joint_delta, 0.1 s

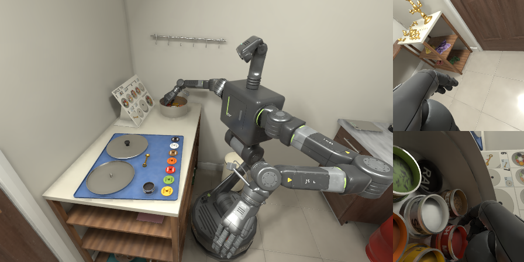R joints 123 120 -122 68 115 -55 -99, 208 -755 36, 20 -37 -91, 87 49 0, 39, tips 15 9 124, 15 83 126, 6 43 73, -10 41 63, -22 40 58. L joints 82 97 -81 124 62 -65 53, 377 451 168, 0 0 -100, -94 -34 0, 96, tips 15 12 123, 21 -106 124, 4 -106 125, -13 -107 122, -28 -104 102. Torso joints 328. Base. Camera 620 681 747, -37 -75 -55, -91 41 5

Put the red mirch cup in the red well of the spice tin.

R497501503503499500502499t501501500i500501500m500500501r500500502l501500501 B500500500
